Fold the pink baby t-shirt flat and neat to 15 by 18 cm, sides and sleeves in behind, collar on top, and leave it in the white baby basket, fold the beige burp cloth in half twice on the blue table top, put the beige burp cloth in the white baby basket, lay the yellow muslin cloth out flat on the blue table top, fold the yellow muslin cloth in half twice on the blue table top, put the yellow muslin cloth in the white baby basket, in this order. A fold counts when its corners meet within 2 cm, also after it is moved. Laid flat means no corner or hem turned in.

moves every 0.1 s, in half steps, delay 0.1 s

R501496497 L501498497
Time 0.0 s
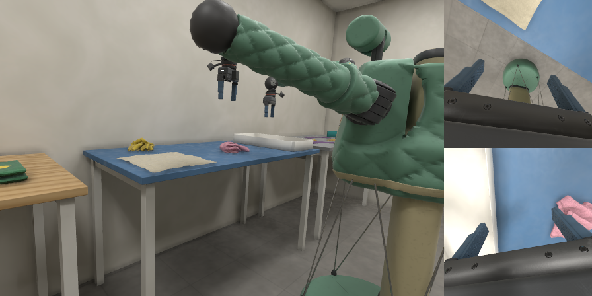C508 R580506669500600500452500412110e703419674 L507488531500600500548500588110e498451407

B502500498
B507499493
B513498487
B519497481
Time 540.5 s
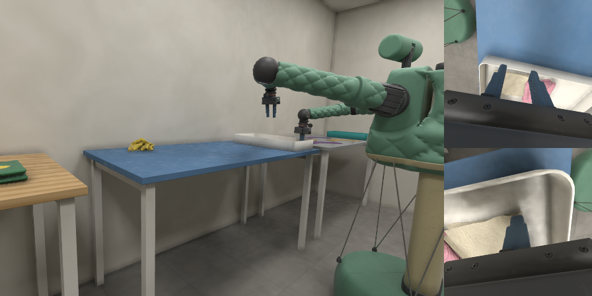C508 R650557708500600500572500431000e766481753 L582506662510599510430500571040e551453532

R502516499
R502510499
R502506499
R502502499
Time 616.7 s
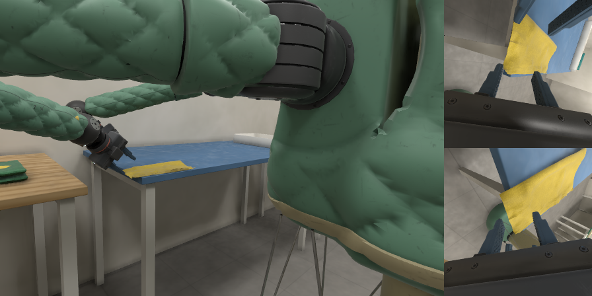C508 R410551478562577516558441557049e495471501 L423551463530561573546424545050e398481302

R503496501
hold
hold
hold
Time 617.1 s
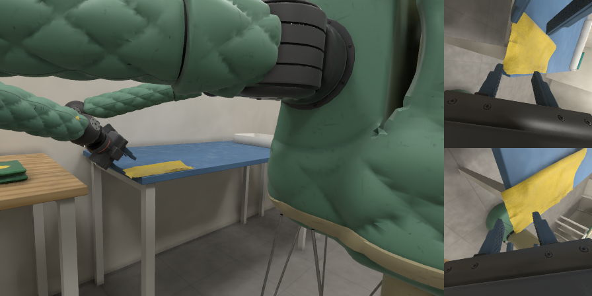C508 R410550478561577517558442557049e495471501 L423551463531561573546423545050e398481302

R505498502
L508496503
hold
hold
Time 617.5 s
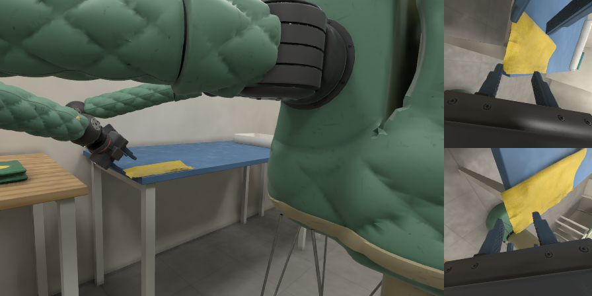C508 R410551478561577517558442557049e495471501 L424551463531561573546423545050e398481302

hold
L502504504
L501512511502500499500
L500520518504500498500
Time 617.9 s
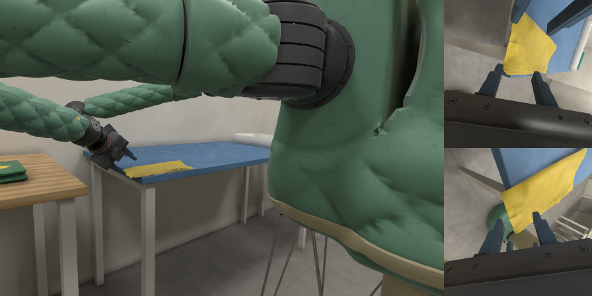C508 R410550478561577517558442557049e495471501 L423553464531561573546423545050e398482304

L499524521504500498500
L499520516
R504496500 L502512513502500499500
L503504507
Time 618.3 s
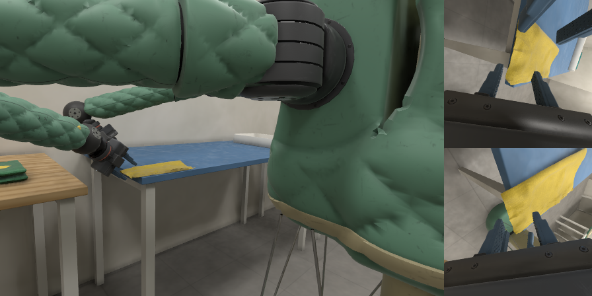C508 R410551478561577517558442557049e495471501 L423558468532559574545422543050e397485307

hold
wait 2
R503498501
L506498499500500500497
L510502498
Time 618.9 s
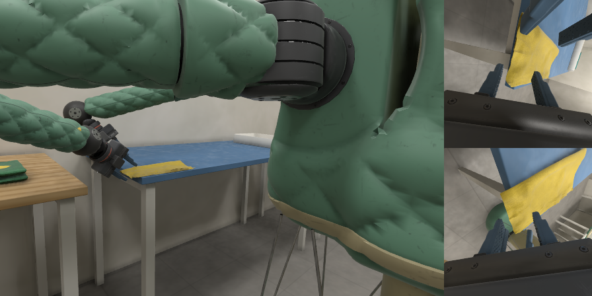C508 R410551478561577517558442557049e495471501 L423558468532559575544421543050e397485308

L516506497
L521508497500500500494
L521506499500500500490
L519502502
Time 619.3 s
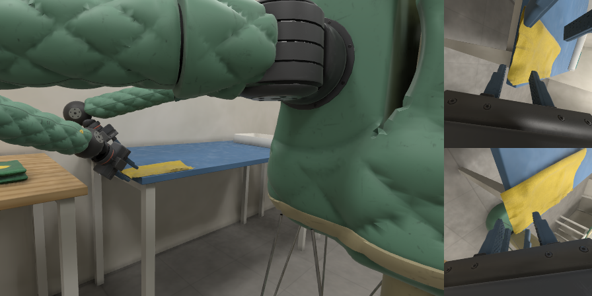C508 R410551478561577517558442557049e495471501 L425560467532558575544421543037e397486308

L513498505500500500496
L511496504e496502515
L508492503
L505486502
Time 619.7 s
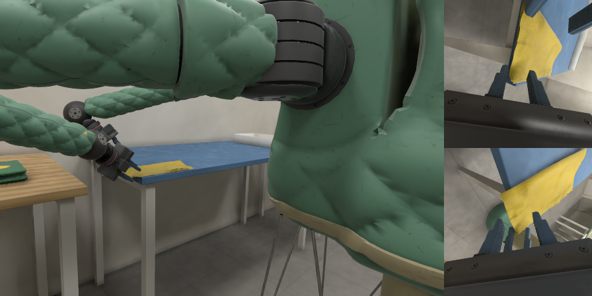C508 R410551478561577517558442557049e495471501 L427561468532558575544421543033e396485309

L504484500498500501497
L504486498
L504490500
hold
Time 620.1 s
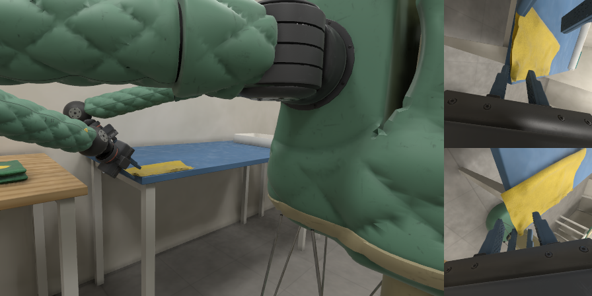C508 R410551478561577517558442557049e495471501 L427558468532559574544421543030e396484309

hold
hold
hold
L504498498500498500495
L501500497500498500489
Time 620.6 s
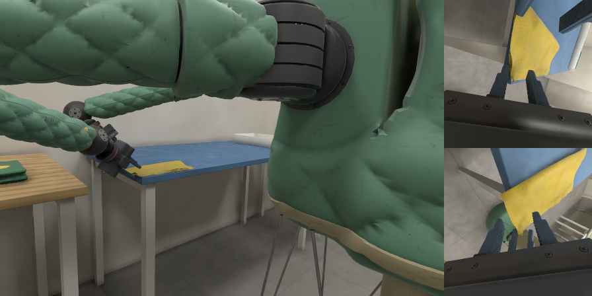C508 R410551478561577517558442557049e495471501 L427558468532559574544421543030e396483309

L501502497
L501502497501500502484
L501502497
L501502497500500500495
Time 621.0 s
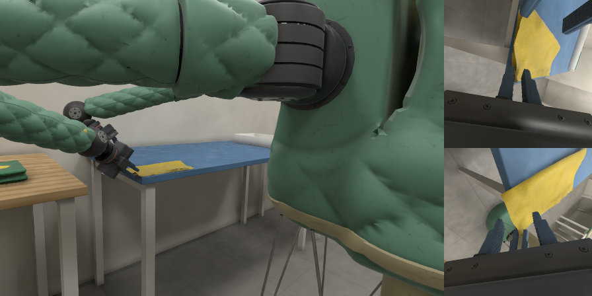C508 R410551478561577517558442557049e495471501 L427559467531558575544421543014e396484308

L501500497
L501500497500500500495
L501502497
hold
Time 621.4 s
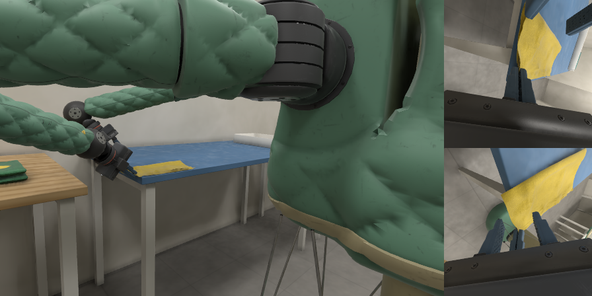C508 R410551478561577517558442557049e495471501 L426560467532558575544421543002e397485308

hold
L504498500
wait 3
L504492500
L504486500
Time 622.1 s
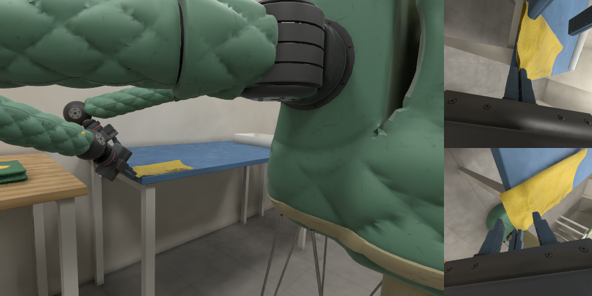C508 R410551478561577517558442557049e495471501 L426560467532558575544421543002e397485307

L505484497
L505486497
L509490500
L512494503
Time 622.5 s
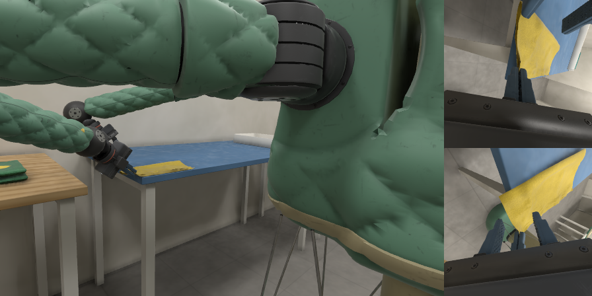C508 R410551478561577517558442557049e495471501 L427558466532558575544421543002e397484307

L513496505
L515496504
L518498505
L518498505
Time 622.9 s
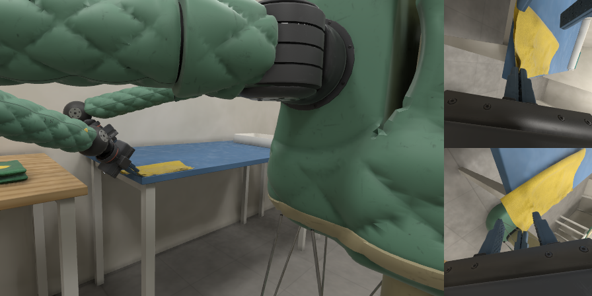C508 R410551478561577517558442557049e495471501 L429558467532558575544421543002e396484308

L513498505
L510496502
L507496501
hold
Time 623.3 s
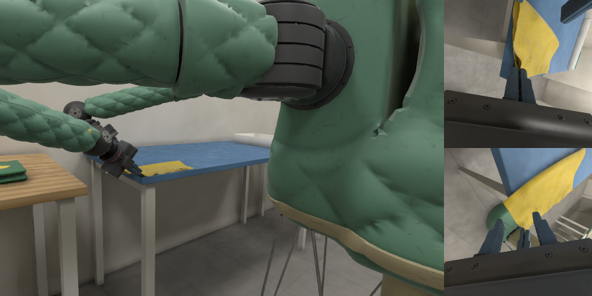C508 R410551478561577517558442557049e495471501 L430558468532558575544421543002e396483309

hold
L500498500
L497498499
L493498499
L490498498
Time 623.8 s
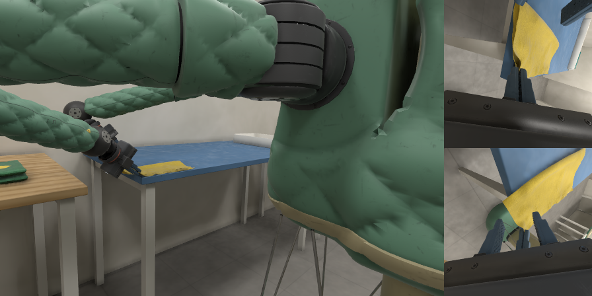C508 R410551478561577517558442557049e495471501 L428558468532558575544421543002e396484309

L489498496
L490498498
L491496500
L496496500500500500507e498504505
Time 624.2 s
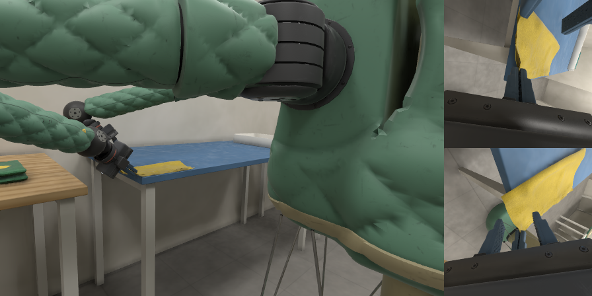C508 R410551478561577517558442557049e495471501 L426559467532558575544421543002e397485307

L500496500
L504492503500500500509
L508492503
L508492503
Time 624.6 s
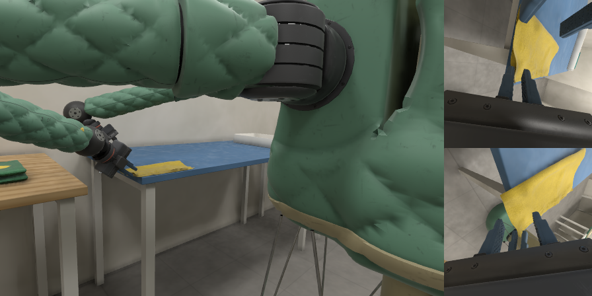C508 R410551478561577517558442557049e495471501 L426558467532558575544421543014e397484308

L506494499
L507496497
L508496494
L508496494
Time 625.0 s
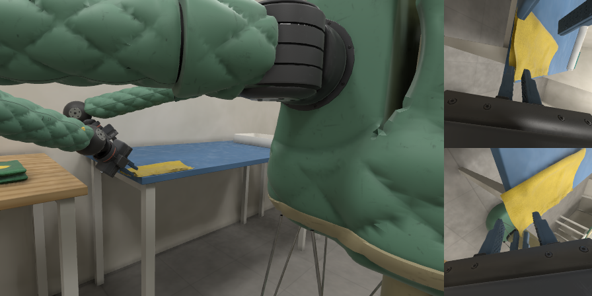C508 R410551478561577517558442557049e495471501 L426557467532558575543421543014e397484307

hold
hold
hold
L507494501
L510492502499500503495
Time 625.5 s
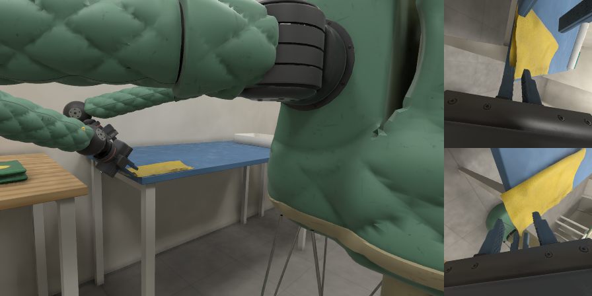C508 R410551478561577517558442557049e495471501 L427557466532558575544421543014e397484307

L507496501
L502498499500500500492
L501500497
L501502497
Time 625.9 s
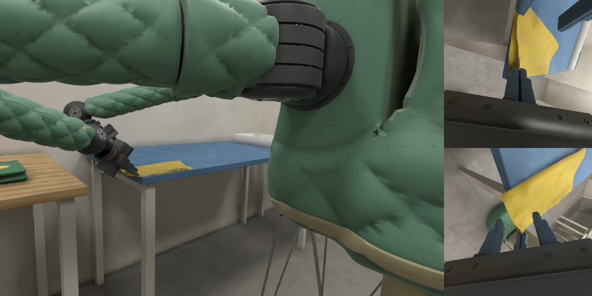C508 R410551478561577517558442557049e495471501 L427558466532558575544421543002e397484307

hold
hold
hold
R511490504502502504500
R519482511502504510500
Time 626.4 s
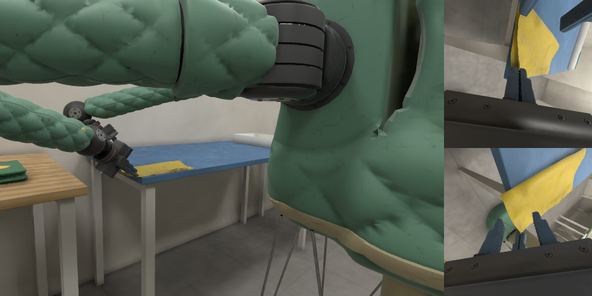C508 R411550478561578517559442556049e496470503 L427558466532558575544421543002e397484307

R528472518505510520500e531472543
R535466523506514526497e542460555
R538462524505516529500e548460559
R538466524506518531500
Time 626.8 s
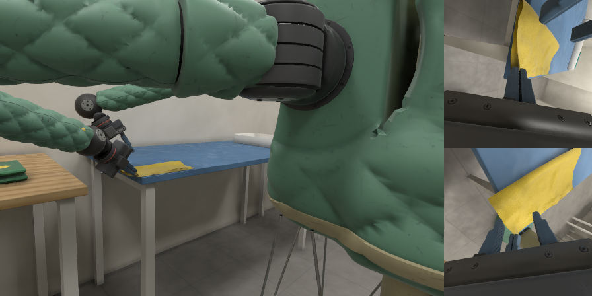C508 R418544483547587515573452548046e507459517 L427558466532558575544421543002e397484307

R535476519506518531500
R533480513507518530500
R530486508509518529500
R530488503509518529497e540478532
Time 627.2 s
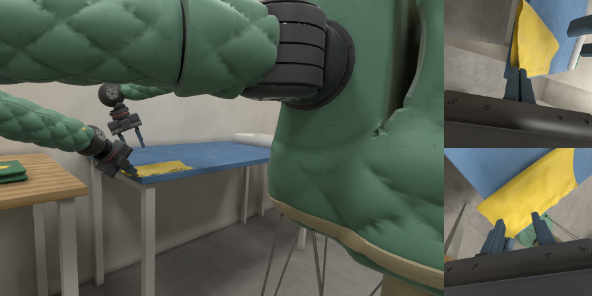C508 R424540486531594515587466536046e520451529 L427558466532558575544421543002e397484306

R531492501508518527500e534478526
R530492499508520527500
R531494496509520529500
R531492494508518527500
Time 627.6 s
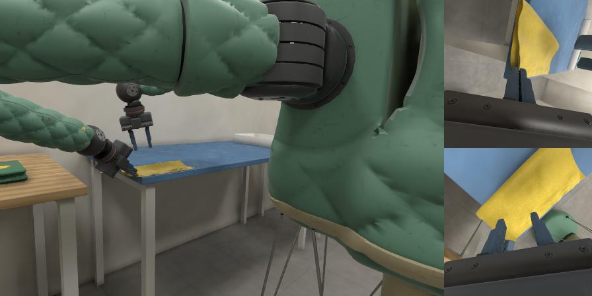C508 R430539486512597519597484520043e530444535 L427558466532558575544421543002e397484306

R530494493508518527500
R531494494509518529500e523484511
R528494493507518530500e522484509 L504494500
R529494491506518531497 L504492500
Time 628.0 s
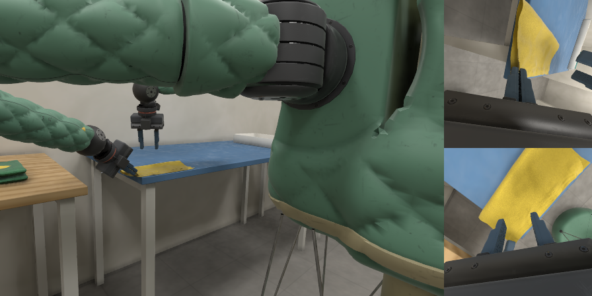C508 R437538485492596526600507505043e537439539 L427558466532558575544421543002e397484306

R526494490505518529500 L504490503
R524496491505518529500 L504490505
R523498489504516531500 L504488505
R521498488504516531500 L504486505
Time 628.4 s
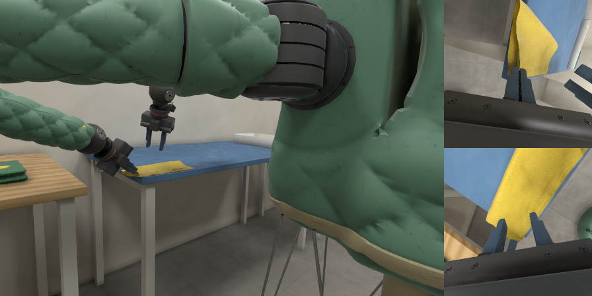C508 R442538482473591532595530492040e543436542 L427556467532558575544421543002e397483307

R518498487502514532500 L504482505
R516502483500512533497e504518509 L505480506
R515506480498512534500 L505480506
R512510479498510534500 L505480506
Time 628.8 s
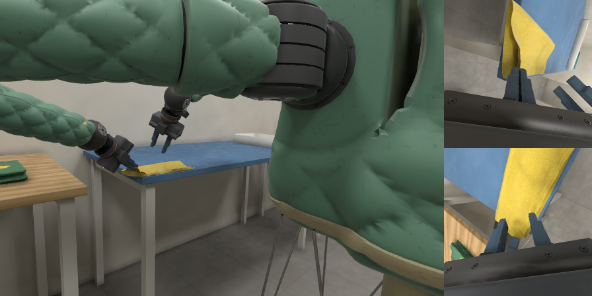C508 R445539479455582536583553483037e545439544 L427553468532559575544421543002e397482307

R511516477498508532500 L505480506
R509518478497508535497 L506478508
R507518477497508535500 L506478508
R506520480497508530500 L505480506
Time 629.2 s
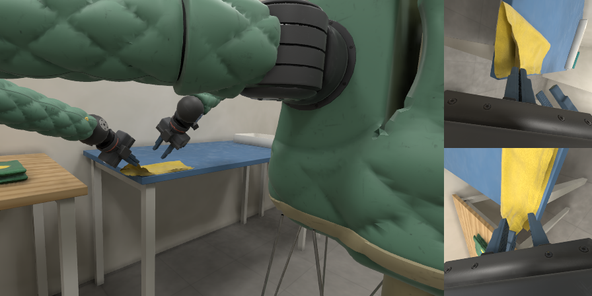C508 R446543474438569537565572477034e544450547 L428549470532559575544421543002e396481308

R503518483499508527500 L503482505
R500518487499510525497e475552494 L503486505
R498518490500510522500e478552495 L504490503
R496520495499512521500e480556496 L505492502
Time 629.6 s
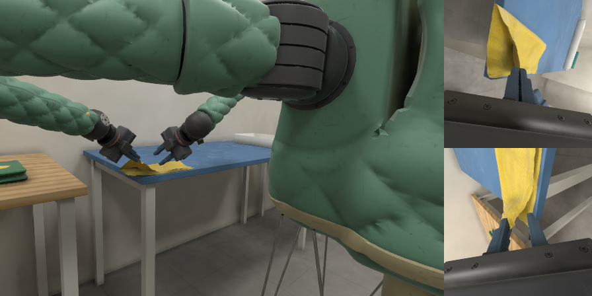C508 R446548471429557542549582472031e540462547 L428546471532558575544421543002e396480309

R493520499499512521500e479554492
R494518501498510519500
R496514502498508514500
R496508502498506510500
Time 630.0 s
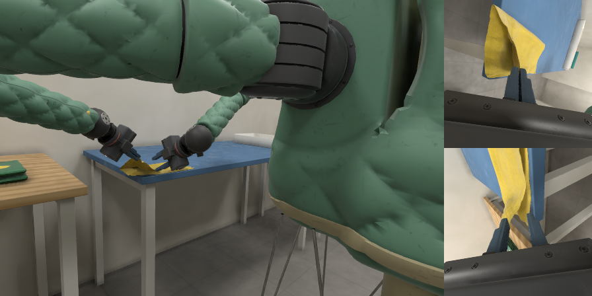C508 R444552471425548547535588467031e537471546 L428546471532558575544421543002e396480309

hold
R502498499501500502500
hold
hold
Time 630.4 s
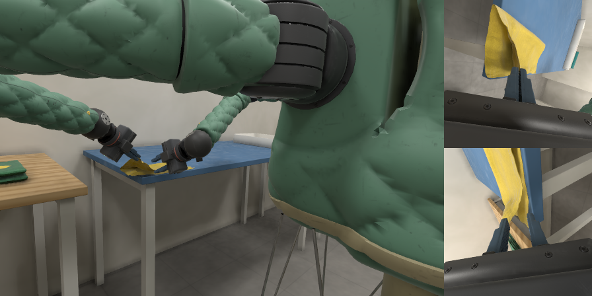C508 R444553471425546547533588467031e536473546 L428546471532558575544421543002e396480309

R493498503500500500504
R482498509500500500509
R475498512
R473498517e496498497
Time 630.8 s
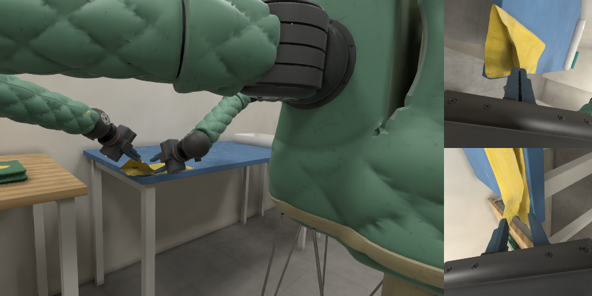C508 R441553472425546547533588467040e536473546 L428546471532558575544421543002e396480309

R475500521e500500500
R479498521e504504503
R482498522e504500503
R485498520e504502503
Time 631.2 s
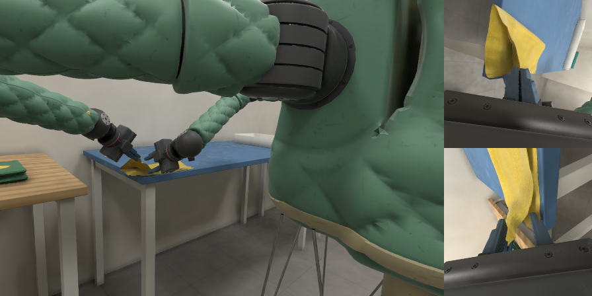C508 R435553477425546547533588467040e537472546 L428546471532558575544421543002e396480309

R492498515e504504503
R500500509500500500496e500504500
R509500509
R515500513500500500492
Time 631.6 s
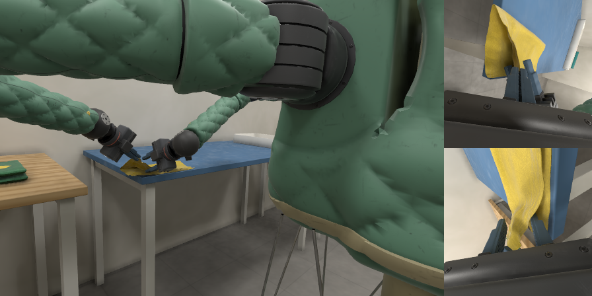C508 R433554480425546547533588467040e538471547 L428546471532558575544421543002e396479309

R518502516 L504500498
R521500517501500502497 L504502498
R524500517 L505508496
R525500519500500500496e521502512 L505512496
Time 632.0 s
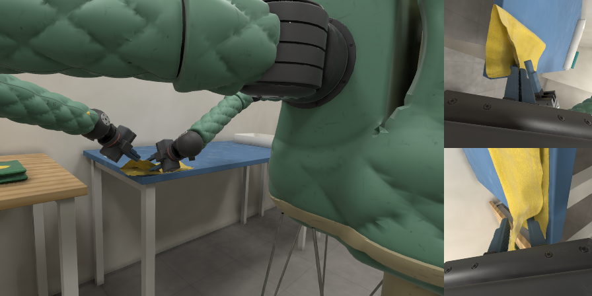C508 R437554483425546547533588467029e543472550 L428547470532558575544421543002e396480309

R526500521e525496515 L504514494
R530500521e527498514 L506516493e500508504
R531498523e527500514 L506516493
R527500520500500500497e523506511 L505512496
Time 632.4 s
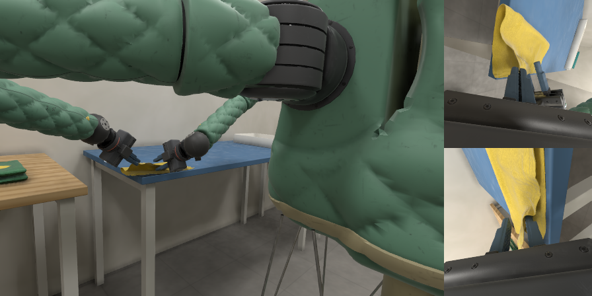C508 R442555488425546547533588467025e549471553 L429551469532558575544421543002e396481308

R520500515e518504509 L505510496
R515500508e512504507 L504506498
R509498505e503502501 L504502498
Re500504500
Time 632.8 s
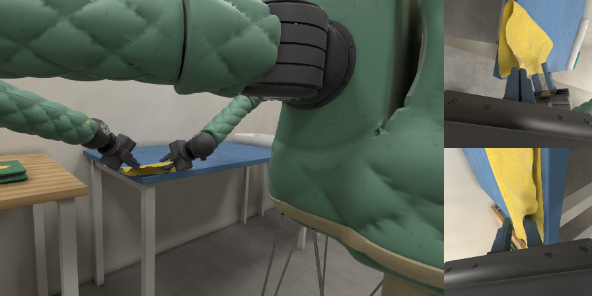C508 R446556491425546547533588467022e552471555 L429553468532558575544421543002e396482308

hold
R502496499
hold
hold
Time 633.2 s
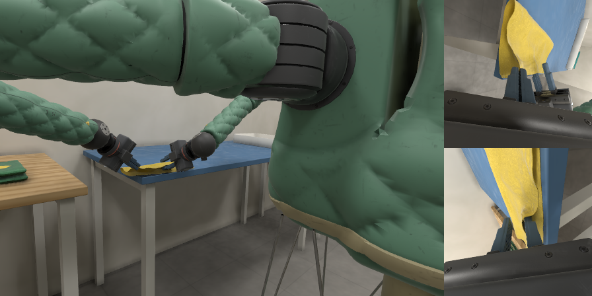C508 R446555491425546547533588467022e553471555 L429553468532558575544421543002e396482308

R506498504
R510498506 L504500498
R517498512 L504504498
R521496517 L503504496
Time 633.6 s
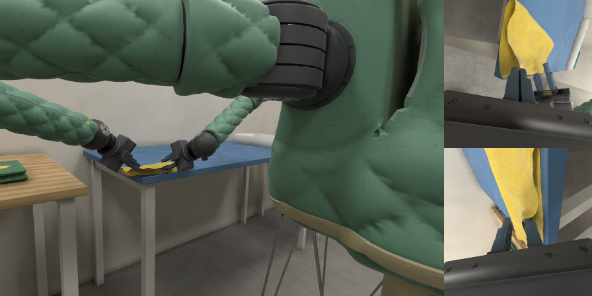C508 R448556493425546547533588467022e555471556 L429554468532558575544421543002e396482308

R525496519e526498512 L503506496
R526498521500500500497e525498510 L503506496
R526498521e525496510 L504506498
R526498521e524498509 L503506496
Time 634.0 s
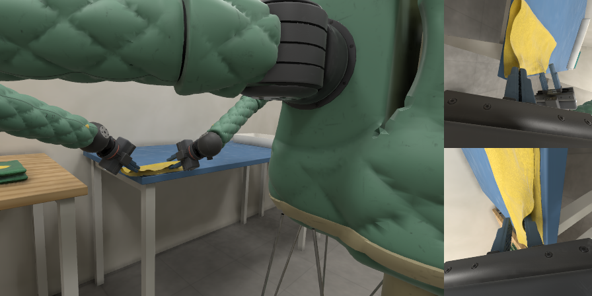C508 R453556497425546547533588467019e561470559 L429556467532558575544421543002e397483308

R526498521 L504504498
R525498519 L504502498
R526498521
R526498521
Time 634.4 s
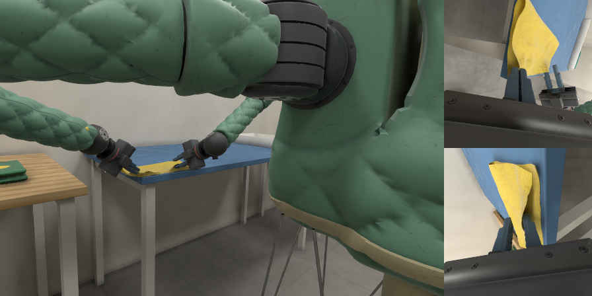C508 R458556502425546547533588467019e568469561 L429557467532558575544421543002e397483307

R525498519e523496507
R524498517
R517498512
R511498508
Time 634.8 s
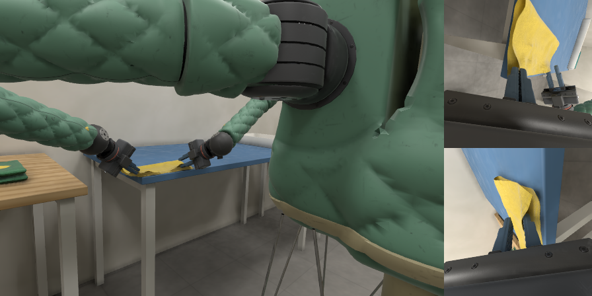C508 R462556505425546547533588467019e574468563 L429557467532558575544421543002e397483307

R506498504
hold
hold
hold
R507498506498500501497
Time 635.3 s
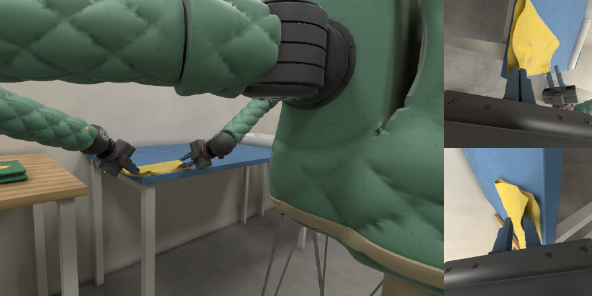C508 R463556506425546547533588467019e575468563 L429557467532558575544421543002e397483307

R510498513
R512498516 L504496500
R511498515500500500495
R508500507
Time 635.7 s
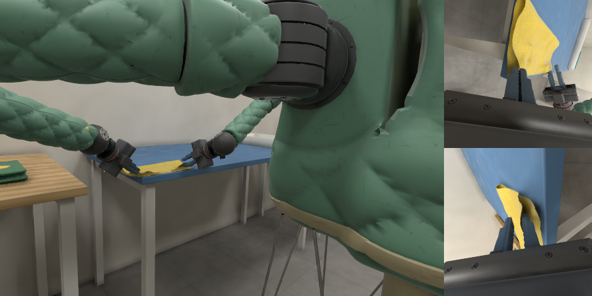C508 R465556509425546547533588466011e579468564 L429557467532558575544421543002e397483307

R504500500
R504502498
R505502497501500502489
R505502497
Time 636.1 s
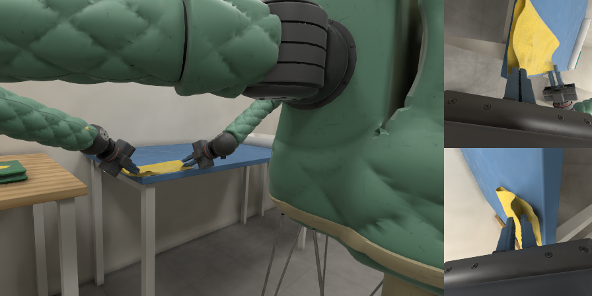C508 R465557509424546547533588466002e579469565 L429557467532558575544421543002e397483307

R504502498
Re489500496
hold
hold
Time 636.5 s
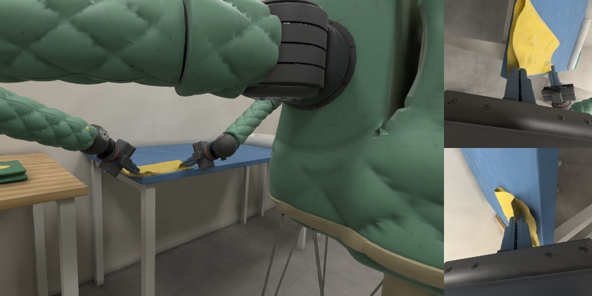C508 R465558508424546547533588467002e579469564 L429557467532558575544421543002e397484307

hold
R506498499
R507498497
R508500494 L504498500
R511500490
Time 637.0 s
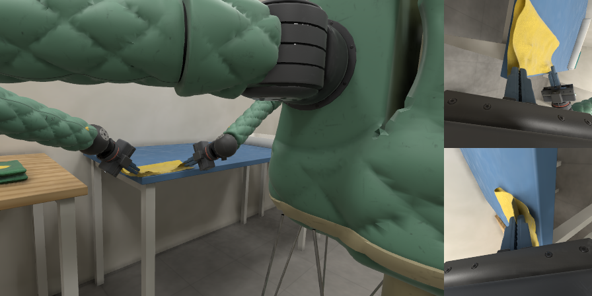C508 R466558508424546547533588466002e579470564 L429557467532558575544421543002e397484307

R513500490 L504500498
R511498490
R509498491
R506498495
